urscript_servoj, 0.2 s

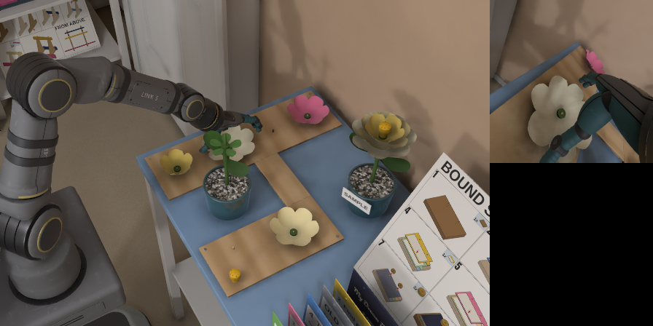R joints -37 22 -24 113 1 11 14, 525 112 807, 0 0 -100, 100 3 0, 81, tips 13 -30 90, 18 109 91, 4 110 92. Torso joints 429. Camera 97 -735 1859, 31 56 -77, 87 -49 -1
servoj([-0.6397, 0.3872, -0.4270, 1.9693, 0.0113, 0.1907, 0.2472])
rq_move(0)
set_thumb([0.013, -0.030, 0.090])
set_index([0.018, 0.109, 0.091])
set_middle([0.004, 0.110, 0.092])
set_torso([0.429])

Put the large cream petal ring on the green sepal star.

servoj([-0.6306, 0.4113, -0.4151, 1.9757, 0.0187, 0.1593, 0.2475])
